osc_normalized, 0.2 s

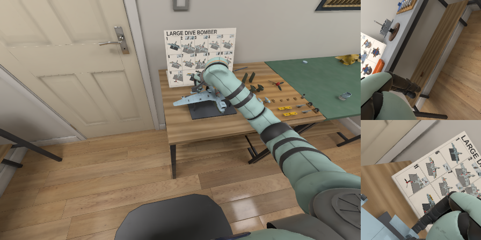R 612 -196 938, 13 -10 -99, 98 15 11, 2, tips 14 28 104, 14 47 106, 6 37 53. L 147 556 903, -21 -1 -98, -15 -99 5, 81, tips 13 10 103, 18 -89 104, 3 -90 105. Base. Camera 148 -13 1338, 59 -13 -80, -18 -98 3

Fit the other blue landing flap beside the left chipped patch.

[0.000, 0.000, 0.000, 0.000, 0.000, 0.000, 0.88, 0.000, -0.016, 0.001, -0.001, 0.014, 0.001, 0.000, 0.000, 0.000, 0.000, 0.000, 0.000, 0.000, 0.000, 0.000, -1.00, 0.000, 0.000, 0.000, 0.000, 0.000, 0.000, 0.000, 0.000, 0.000, 0.000, 0.000, 0.000]
